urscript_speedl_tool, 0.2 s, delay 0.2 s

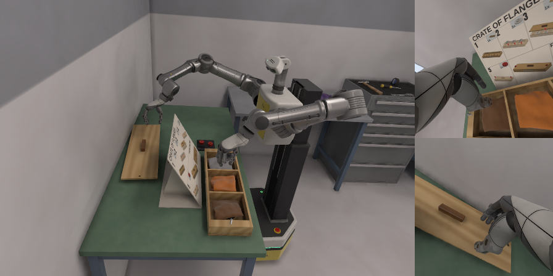R -272 730 1390, 2 99 -14, -99 1 -13, 54, tips 13 16 134, 25 86 136, 6 86 135, -11 87 131. L 124 643 895, 0 100 0, 94 0 35, 14, tips 15 -29 134, 16 -72 135, 7 -47 80, -11 -43 71. Base. Camera 866, 4 51 86, 100 -7 0

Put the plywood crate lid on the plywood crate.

speedl(in_tool([0.059, 0.075, 0.047, 0.00, 0.00, 0.00]), a=5) # right
rq_move(121) # right
set_thumb([0.000, 0.000, 0.000]) # right
set_index([0.000, 0.000, 0.000]) # right
set_middle([0.000, 0.000, 0.000]) # right
set_ring([0.000, 0.000, 0.000]) # right
speedl(in_tool([0.000, 0.000, 0.000, 0.00, 0.00, 0.00]), a=5) # left
rq_move(221) # left
set_thumb([0.000, 0.000, 0.000]) # left
set_index([0.000, 0.000, 0.000]) # left
set_middle([0.000, 0.000, 0.000]) # left
set_ring([0.000, 0.000, 0.000]) # left
set_base([0.000, 0.000, 0.00])
